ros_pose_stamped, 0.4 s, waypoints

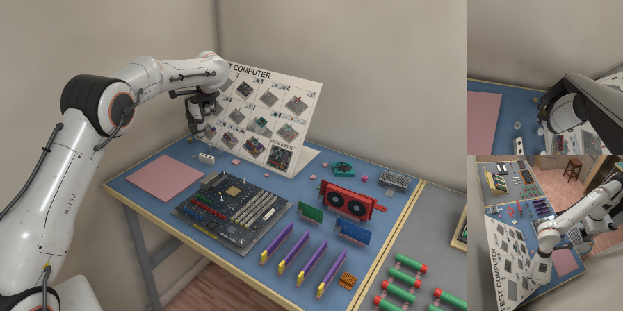R 689 454 77, 1 0 -100, 28 96 0, 7, tips 21 52 176, 34 80 178, 8 81 178, -14 61 79, -31 59 72. Base. Camera 165 -453 667, 49 67 -56, 79 -61 -4
pose: {position: {x: 0.6885, y: 0.4537, z: 0.0772}, orientation: {x: 0.141, y: 0.990, z: 0.002, w: 0.002}}
gripper: {position: 0.0072}
thumb: {thumb_x: 0.0210, thumb_y: 0.0518, thumb_z: 0.1762}
index: {index_x: 0.0342, index_y: 0.0800, index_z: 0.1780}
middle: {middle_x: 0.0082, middle_y: 0.0806, middle_z: 0.1776}
ring: {ring_x: -0.0142, ring_y: 0.0607, ring_z: 0.0794}
little: {little_x: -0.0312, little_y: 0.0593, little_z: 0.0723}
base: {forward: 0.0000, left: 0.0000, turn_left: 0.000}

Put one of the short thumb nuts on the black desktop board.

pose: {position: {x: 0.6574, y: 0.3777, z: 0.1057}, orientation: {x: 0.273, y: 0.962, z: 0.000, w: 0.002}}
gripper: {position: 0.0000}
thumb: {thumb_x: 0.0231, thumb_y: 0.0674, thumb_z: 0.1710}
index: {index_x: 0.0322, index_y: 0.0715, index_z: 0.1750}
middle: {middle_x: 0.0083, middle_y: 0.0730, middle_z: 0.1745}
ring: {ring_x: -0.0145, ring_y: 0.0610, ring_z: 0.0793}
little: {little_x: -0.0306, little_y: 0.0592, little_z: 0.0722}
